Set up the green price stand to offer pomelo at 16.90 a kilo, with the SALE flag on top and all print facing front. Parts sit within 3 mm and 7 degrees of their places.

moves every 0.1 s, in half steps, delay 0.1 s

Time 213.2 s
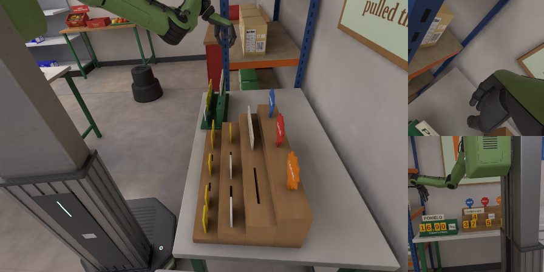C539 R519574503505598480600495502017t515531624i524562625m506563626r490540566e471536441

hold
R500500498500500500500
hold
hold
hold
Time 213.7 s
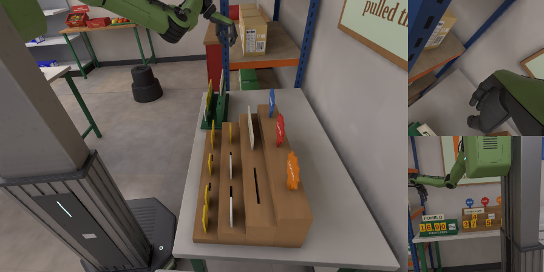C539 R520574503505598480600495503017t515531624i524562625m506563626r490540566e471536441

B495500498
B486500494
B476500490
B466500487
B458501484
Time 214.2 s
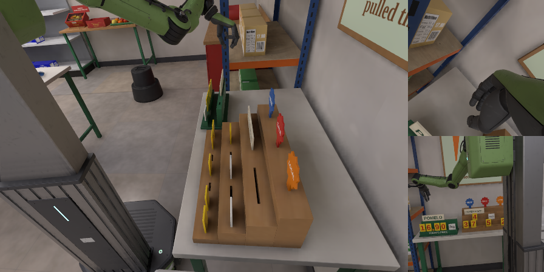C539 R522574493505598479600495501017t515531624i524562625m506563626r490540566e472536429

R499496496 B451501480
B444501478
R500498498 B439501477
B435501475
B433502473
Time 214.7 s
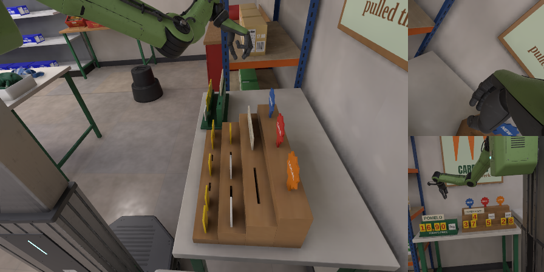C539 R531574445503598479600495492017t515531624i524562625m506563626r490540566e476536388

B432502472
B433502474
B436501476
B439501477
B444501478
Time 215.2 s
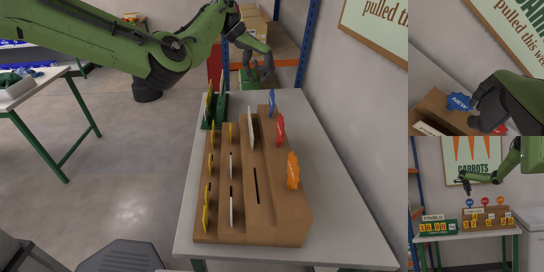C539 R535574397501598479598495483017t515531624i524562625m506563626r490540566e475536342

B450501480
B458501483
R499502504 B466501487
B476501491
B485500495
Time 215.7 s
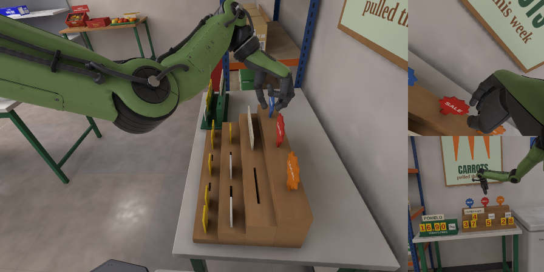C539 R536574361500598479597495476017t515531624i524562625m506563626r490540566e472536314

hold
hold
hold
hold
hold
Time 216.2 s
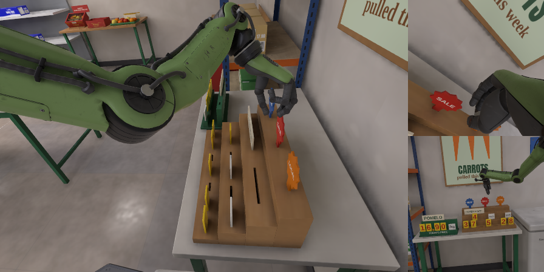C539 R536574359499598479597495476017t515531624i524562625m506563626r490540566e472536312

hold
hold
hold
R503500503500498500500
R518500516502492501500
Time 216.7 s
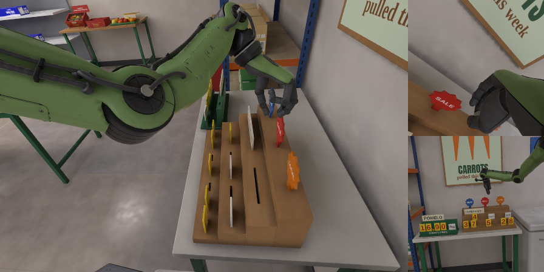C539 R536574359500598479597495476017t515531624i524562625m506563626r490540566e472536312

R536504528505484505500
R542518535505480505500
R537538532507482504500
R521560519507488502500
R505574505508496498500
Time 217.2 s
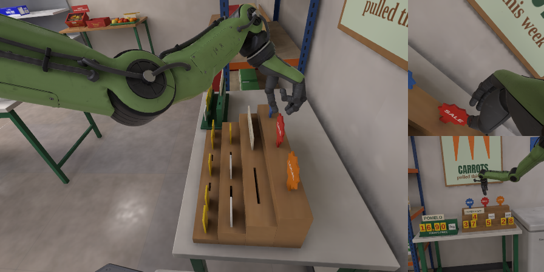C539 R545580366498599483599500489017t515531624i524562625m506563626r490540566e471533320

R500568498508500498500
R500548498506500499500t500503500i500497500m500495499
R498528500t500504500i500496500m500494499
R498514500502500500500t500504500i500496500m500495500
Rt500504500i500496500m500496500
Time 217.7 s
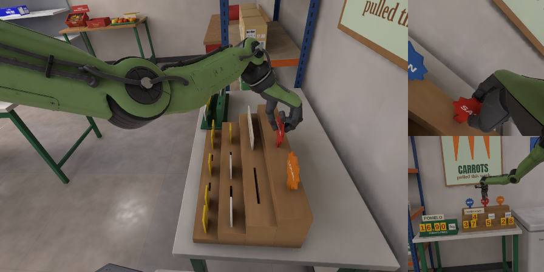C539 R545594366499599488600500491010t515534624i524559625m506558625r490540566e469536320

R500498500t500503500i500496500m500496500
R500486500498500500500t500503500i500496500m500495500
R500472502t500504500i500495500m500495500
R499460502496500499500t500499500i500495500m501500500
R494454501496502499500t500504499i499499500m500499499
